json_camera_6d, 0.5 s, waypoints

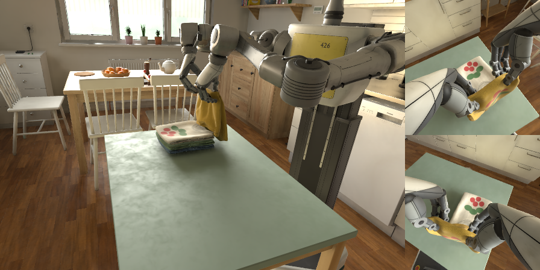R -7 -196 1094, 61 75 26, -74 66 -13, 5, tips 17 41 134, 24 62 135, 7 62 135, -11 58 132. L 40 -152 1021, 33 61 72, 84 -53 6, 3, tips 17 -41 134, 26 -60 136, 6 -61 135, -12 -54 132. Camera 489, 5 -91 -41
{"right": {"position": [-0.007, -0.196, 1.094], "rotation": [0.265, 0.110, -0.958, -0.744, 0.656, -0.130], "gripper": 0.005, "thumb": [0.017, 0.041, 0.134], "index": [0.024, 0.062, 0.135], "middle": [0.007, 0.062, 0.135], "ring": [-0.011, 0.058, 0.132]}, "left": {"position": [0.040, -0.152, 1.021], "rotation": [-0.422, -0.588, 0.690, 0.845, -0.531, 0.064], "gripper": 0.003, "thumb": [0.017, -0.041, 0.134], "index": [0.026, -0.060, 0.136], "middle": [0.006, -0.061, 0.135], "ring": [-0.012, -0.054, 0.132]}}

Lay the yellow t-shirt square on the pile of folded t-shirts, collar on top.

{"right": {"position": [-0.069, -0.136, 1.089], "rotation": [0.245, 0.124, -0.962, -0.713, 0.695, -0.092], "gripper": 0.000, "thumb": [0.018, 0.051, 0.130], "index": [0.024, 0.057, 0.133], "middle": [0.007, 0.059, 0.133], "ring": [-0.011, 0.058, 0.132]}, "left": {"position": [-0.021, -0.093, 1.015], "rotation": [-0.431, -0.590, 0.683, 0.818, -0.574, 0.021], "gripper": 0.000, "thumb": [0.020, -0.067, 0.123], "index": [0.023, -0.044, 0.129], "middle": [0.006, -0.053, 0.132], "ring": [-0.012, -0.054, 0.131]}}
